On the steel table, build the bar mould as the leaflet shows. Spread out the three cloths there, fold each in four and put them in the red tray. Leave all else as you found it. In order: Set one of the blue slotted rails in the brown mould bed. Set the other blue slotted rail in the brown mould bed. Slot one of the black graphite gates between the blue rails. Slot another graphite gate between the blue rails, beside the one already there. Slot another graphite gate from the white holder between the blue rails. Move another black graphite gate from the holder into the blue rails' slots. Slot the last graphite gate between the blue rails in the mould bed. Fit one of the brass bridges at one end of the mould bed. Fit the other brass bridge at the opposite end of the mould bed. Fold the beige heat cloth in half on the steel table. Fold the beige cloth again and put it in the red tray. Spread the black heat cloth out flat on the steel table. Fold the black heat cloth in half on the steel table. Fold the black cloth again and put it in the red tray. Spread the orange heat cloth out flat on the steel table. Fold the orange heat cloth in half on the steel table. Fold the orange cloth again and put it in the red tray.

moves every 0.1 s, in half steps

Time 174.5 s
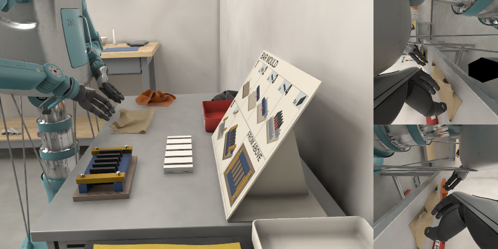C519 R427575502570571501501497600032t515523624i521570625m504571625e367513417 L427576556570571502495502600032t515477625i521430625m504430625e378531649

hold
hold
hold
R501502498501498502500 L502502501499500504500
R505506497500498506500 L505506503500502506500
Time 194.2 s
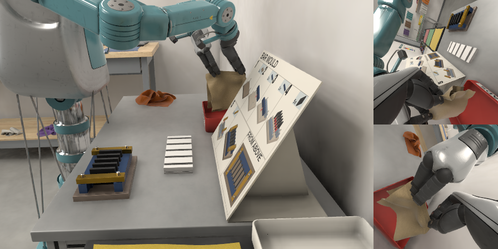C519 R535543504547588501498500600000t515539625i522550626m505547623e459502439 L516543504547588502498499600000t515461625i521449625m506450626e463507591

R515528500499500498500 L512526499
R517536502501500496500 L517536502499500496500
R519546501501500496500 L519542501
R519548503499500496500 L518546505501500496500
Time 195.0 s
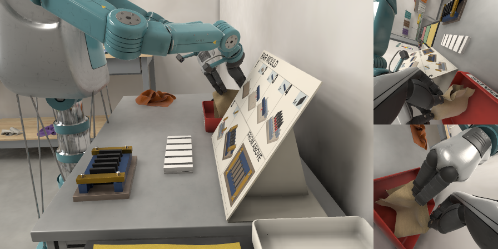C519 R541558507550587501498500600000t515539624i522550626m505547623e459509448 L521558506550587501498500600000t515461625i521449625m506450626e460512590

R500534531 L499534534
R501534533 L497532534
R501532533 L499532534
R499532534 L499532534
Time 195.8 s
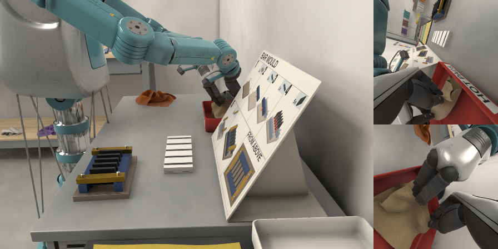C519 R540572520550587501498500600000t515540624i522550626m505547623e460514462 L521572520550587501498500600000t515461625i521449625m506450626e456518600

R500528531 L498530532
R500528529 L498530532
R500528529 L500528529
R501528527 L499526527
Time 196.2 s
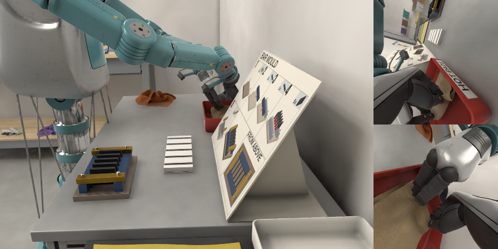C519 R540578527550587501498500600000t515540624i522550626m505547623e461515470 L521578526550587501498500600000t515461625i521449625m506450626e454520604

R501524520 L497524521
R500522515 L498522515
R500516508 L498516509
R501510504 L500510506
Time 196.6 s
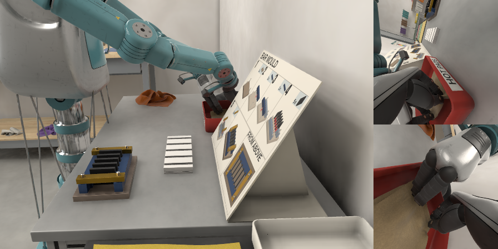C519 R540583531550587501498500600000t515540624i522550626m505547623e460516476 L520583531550587501498500600000t515461625i521449625m506450626e452521606

R501504502
hold
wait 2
Rt504532484
Rt503522490i498486494m500500499 Lt503476489i499512494m499505496
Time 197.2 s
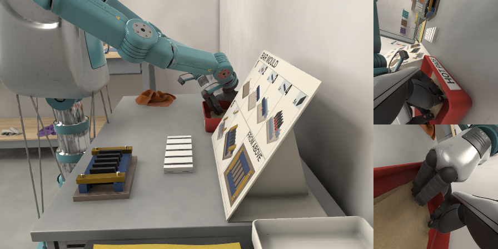C519 R540584532550587501498500600000t515540624i522550626m505547623e460516477 L520584531550587501498500600000t515461625i521449625m506450626e452521606

Rt501503497i499503498m499511501 Lt501496497i500495500m499493499
Rt500489500i500514500m499516502 Lt500510500i499487500m499489499
Rt499486501i497512499m499517502 Lt500513500i499485500m500486500
R500500500t500485501i498515499 Lt500514501i499487500m500488501
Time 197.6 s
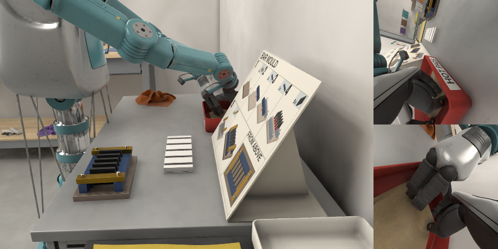C519 R540584531550587501498500600017t515531624i522562625m504564625e460516477 L520584531550587501498500600018t515470624i521436625m504438625e452521606

Rt500493500i499507500m500505500 Lt500506500i500494500m500493501
Rt500498500i500503501m500501500 Li500499500m500498500
Rt500501500
Ri500499500 L500498500t500499500
R500498500 L500496500
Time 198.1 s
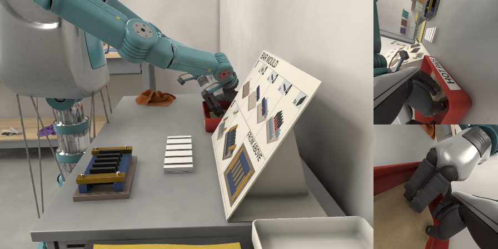C519 R540584531550587501498500600024t515527624i521567626m504567625e460516477 L520584531550587501498500600025t515473624i521433625m504434625e452521606

hold
R502494499 L501494502
R500484500 L498484501
R496472499 L498472501
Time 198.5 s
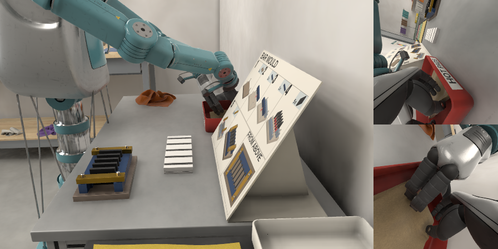C519 R541582531550587501498500600024t515527624i521566625m504567625e461516476 L520582531550587501498500600024t515472624i521433625m504434625e452521607

R494466500 L494462502
R493464498502502499500e506492461 L493456504500498500500
R493458496502506501500 L486454516495490505500
R490452492505508503500 L481452530490482509500
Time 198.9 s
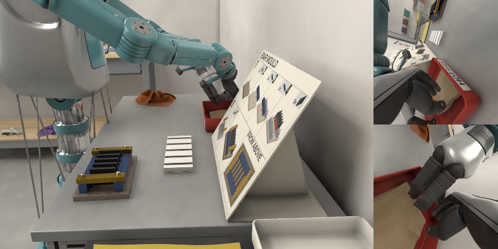C519 R539574531550587501500499600024t515527624i521566625m504567625e461514467 L518573533549587501495501600024t515472624i521433625m504434625e452519612

R485450490507510504500 L476452540488476509500
R482450488507512504500 L476452542488476509500
R486458487507512504500 L481462536490480509500
R491468490505510503500 L486472526492484508500
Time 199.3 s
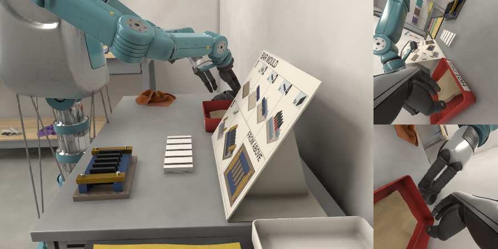C519 R536564528548588501508495600024t515527624i521566625m504567625e460513457 L514563541543590501478509597024t515472624i521433625m504434625e448520622

R495484495 L492486515
hold
L500498500500500500500
R500500500
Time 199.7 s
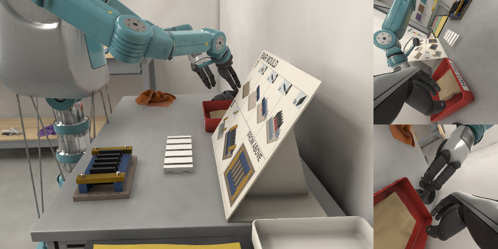C519 R535562528547588501510494599024t515527624i521566625m504567625e460513456 L512562543541591501474510596024t515472624i521433625m504434625e446520624

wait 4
R501500502
hold
hold
hold
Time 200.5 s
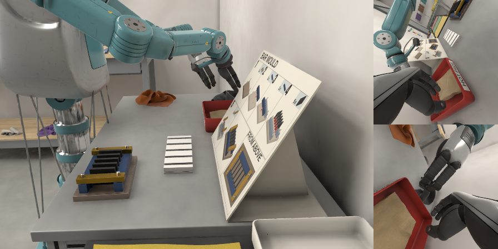C519 R535562528547588501510494599024t515527624i521566625m504567625e460512456 L512561543541591501474510596024t515472624i521433625m504434625e447520624

B500505500
B500517500
R499500504 B500532500
R498500509500500500500 B500540500
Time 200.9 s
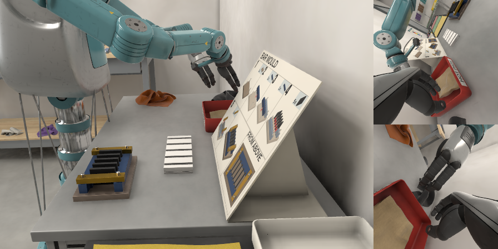C519 R535562534547588501510493599024t515527624i521566625m504567625e460512463 L512561549541591502475510596024t515472624i521433625m504434625e446520631

B500538500
B500525500
hold
R500500492
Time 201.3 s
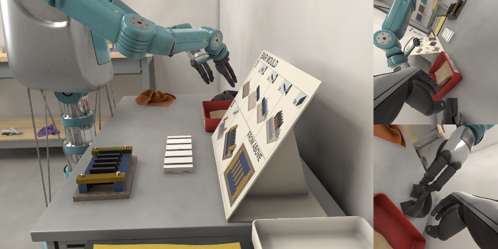C519 R535562548547588501510494599024t515527624i521566625m504567625e460513475 L512561562541591501475511596024t515472624i521433625m504434625e446520642

hold
hold
hold
hold
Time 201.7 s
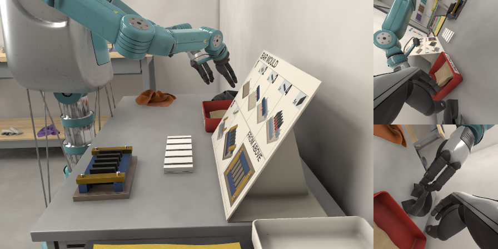C519 R535562546547588501510493599024t515527624i521566625m504567625e460513474 L512561561541591501475510596024t515472624i521433625m504434625e446520642

hold
R499500496501502502500 L502502501499496502500
R495498491t501505499i500497499m500498499 L504502507497492503500t500495499i500503499m500501499
R491496482502506506500t500501500i500498500m500498500 L507504511495486505500t500499500i500502500m500502500
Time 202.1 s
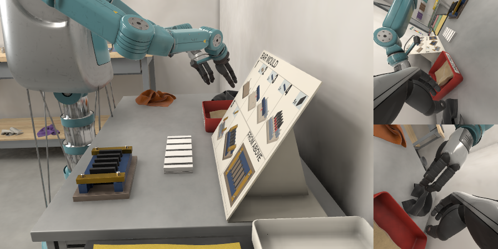C519 R534562545547588501511493599023t515528624i521566625m504566625e459513473 L512562561539592501472511595023t515472624i521434625m504434625e446520642

R486496473504508507500t500504500i500498500 L510504514494478508500t500496500i500502500m500501500
R483494467505510509500t501509498i500495499m500497499 L511508518492474510500t501491498i500505499m500503500
R480494464505512511500t500501500i500499500m500499500 L513508519491472511500t500501500i500501500m500501500
R482494463505512511500t500497501i500501501 L514508521491470511500i500499501
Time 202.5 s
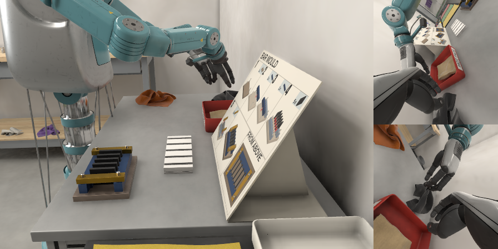C519 R530560539541591500519491598013t516535623i521562624m504563624e457513466 L514563565533594502455513588013t516465623i521438624m504436625e444522641

R482496463505512511500m500501501 L514510521491468513500
R482494465505512511500 L516510522491470513500
R483494467505512511500 L516508522491470511500
R483498476503512512500 L514508521491470511500
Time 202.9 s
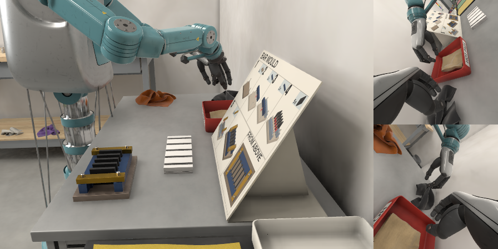C519 R526559531534594501528489595019t515530625i521564626m504564625e453513459 L517565569523597502435514575020t515471624i521436626m504436625e442525640

R486500485503514512500 L513510517492468510500
R490502492505514509500 L514512515495468512500
R491504498504514507500 L513512511495468512500
R490504503504514507500 L512514507495470512500
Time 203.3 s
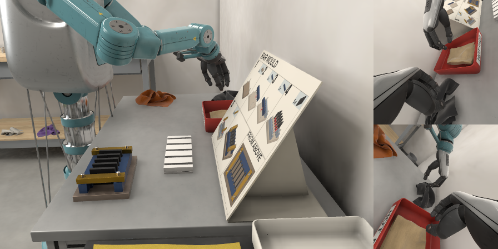C519 R524560529527596500538489592020t515530625i521564626m504564625e451514457 L520568573514599501418511557020t515471624i521436626m504436625e442527636

R490504503505514509500 L512516505497470511500
R492504502503514510500 L511518503497468511500
R492504502502514508500 L513516501497468511500
R492504502503514505500 L511514501499472511500
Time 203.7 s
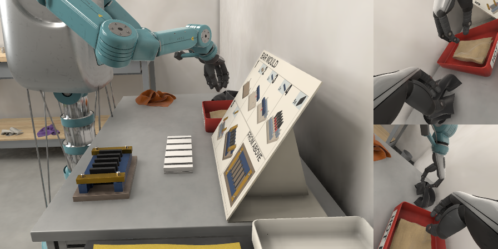C519 R522561530522598500547490588020t515530625i521564626m504564625e451515458 L522571573507600501408506539020t515471624i521436626m504436625e442529630

R492504502503512505500 L509512502498476509500
R494504502502508506500 L507510502500482506500
R496502501501506504500 L504506501499488504500
L502502499501494502500
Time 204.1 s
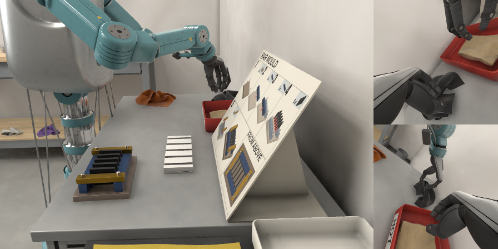C519 R520562530517598500555490583020t515530625i521564626m504564625e450516458 L523573574500600500403500523020t515471624i521436626m504436625e443529626

R500500500
hold
hold
L502506499
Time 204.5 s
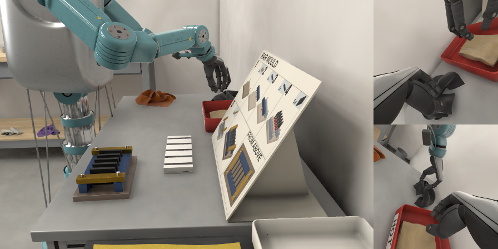C519 R520562530517598500555490583020t515530625i521564626m504564625e450516458 L523573574500600500403500522020t515471624i521436626m504436625e443529625

L504514499500498500500
L506526498500496500500
L506536498498496501500
L505540497498496499500
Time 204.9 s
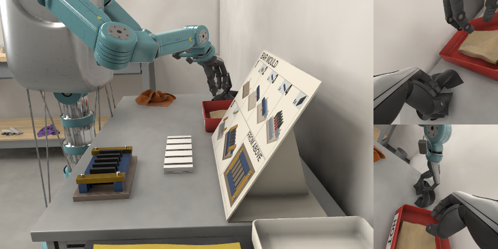C519 R520562530517598500555490583020t515530625i521564626m504564625e450516458 L525579573500600500402500520020t515471624i521436626m504436625e443530623

L504538499
L504532499
L502524499
L502516499
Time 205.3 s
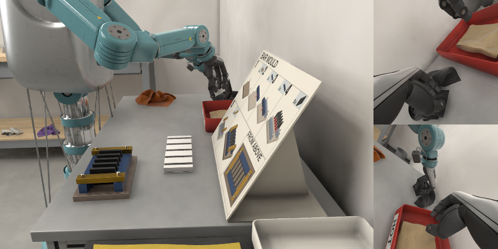C519 R520562530517598500555490583020t515530625i521564626m504564625e450516458 L525585573500600500402500519020t515471624i521436626m504436625e442531621

L500510500
hold
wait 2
L501502502
L501504502
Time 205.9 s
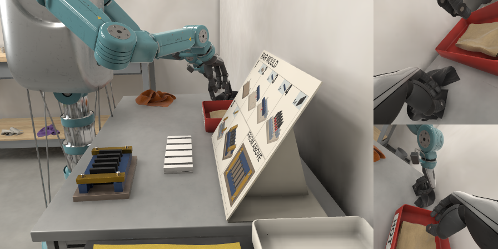C519 R520562530517598500555490583020t515530625i521564626m504564625e450516458 L525586573500600499402501519020t515471624i521436626m504436625e442531621

hold
L500502500
hold
L500502500
Lm499499501
Lt500500501i500500499
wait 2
Lt500498500m500501500
L500504500t500494500i500503501m500505500
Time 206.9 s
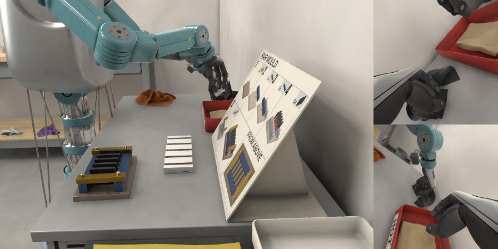C519 R520562530518598500555490583020t515530625i521564626m504564625e450516458 L525587573500600499402501519019t515470625i521436625m504436625e442531621

hold
Lt500494500i500504500m500505500
Lt500494500i500506500m501505500
L500506500t500494500i500506500m501505500
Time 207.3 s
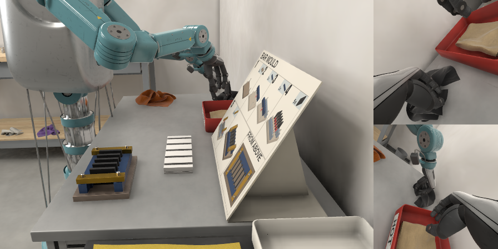C519 R520562530518598500555490583020t515530625i521564626m504564625e450516458 L525587573500600499402501519010t515465625i521439626m504441625e442531621

Lt500494500i500506500m500505500
Lt500493500i500507500m500505500
L500504500t500492499i500506499m500506499
Lt500492499i500507499m500506500
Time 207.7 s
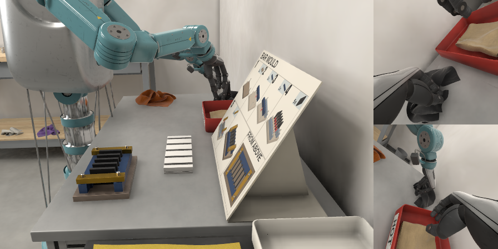C519 R520562530518598500555490583020t515530625i521564626m504564625e450516458 L525587573501600499402501519000t515459626i521448626m504447626e442531621

Li500506499m500506500
Lt501494498i500502499m500501499
L499506502t502480493i498513495m501507496
Lt504468486i497520491m501511494
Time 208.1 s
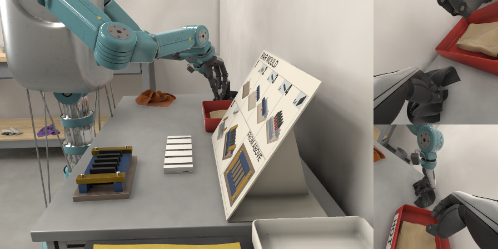C519 R520562530518598500555490583020t515530625i521564626m504564625e450516458 L525587573501600499402501519000t514457625i521450625m504451625e442531621

Lt506463482i497523488m501512494
hold
hold
hold
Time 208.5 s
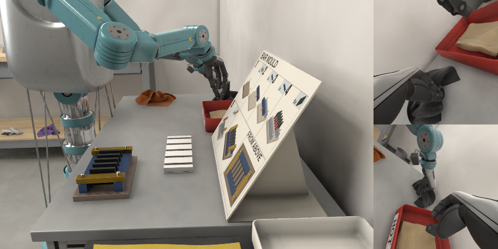C519 R520562530518598500555490583020t515530625i521564626m504564625e450516458 L525587573501600499402501519000t512453624i521452625m503453624e442531621

hold
L498506501
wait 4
R502502506 L499502502
R503502512501502502500 L497498503501500502500
R506502523501506504500 L495492505501504502500
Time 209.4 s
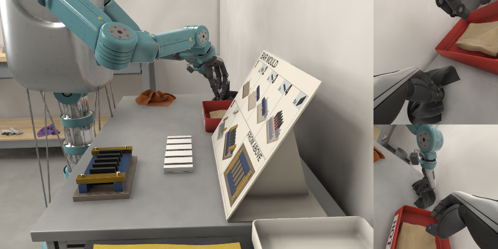C519 R520562531517598501555490583020t515530625i521564626m504564625e450517459 L525587573500600500402500519000t512453624i521452625m503453624e442531621

R511504532500510506500 L494486508501508502500
R511506541500510508500 L491480513500516500500
R511508542502510508500 L488478518500522500500t507467483
R511512542502510508500 L483480523500526500500
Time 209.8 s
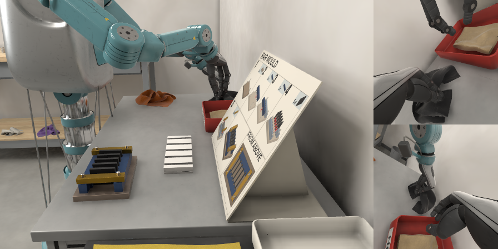C519 R522563539512599500561493579020t515530625i521564626m504564625e454518467 L523583576500600500404500529000t512453624i521452625m503453625e442531626

R513516542500510506500 L482480526500530500500
R513520542500510506500 L481484528500534500500
R513520542500510506500 L479486530500534500500
R511520541500508508500 L478490533501532502500t503504500i500498500m501497501
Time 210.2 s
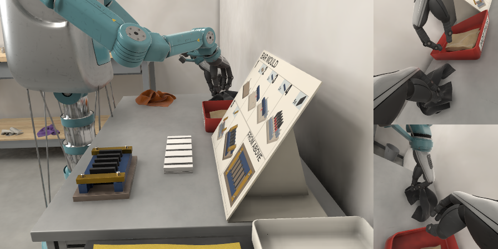C519 R525567548506600500567496574020t515530625i521564626m504564625e457518478 L519580582500600501414500551000t512453624i521452625m503453625e440528637

R511520541500508508500 L480492532499532502500t502504500i501497501m501496501
R512518536502508506500 L482496532498530501500t501504499
R511516532501508504500 L483498529500528500500t500499499i500501500m500499501
R508512523501506504500 L487500522500520500500t500498499i500502499m499500500
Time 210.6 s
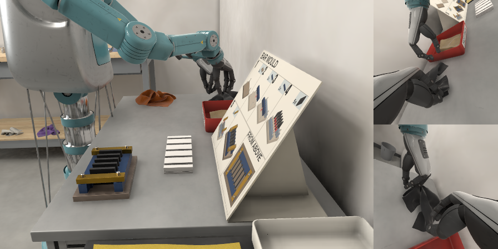C519 R527571556501600500572499570020t515530625i521564626m504564625e459518488 L515579588500600501427500568000t514458624i522448626m504449626e439525645

R504508515 L493500512500512500500t500497499i500503499m500501500
L495500505501506502500
R501500502500500500500 L498500501t501497499i499502499
Lm500501499
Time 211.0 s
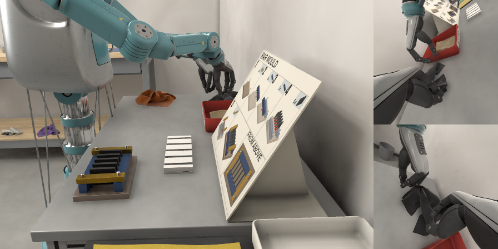C519 R528572558500600500572500569020t515530625i521564626m504564625e459517491 L514578590500600501431499573000t514457624i523449626m503450626e438524647

hold
Lt501496499
Lm501501500
Li500503499
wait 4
Lt500497499
hold
hold
Li499502499
hold
hold
Lm500502499
hold
Rt500495500i500504500m500505500 L502498499498498499500t500499499i500501500m500500499
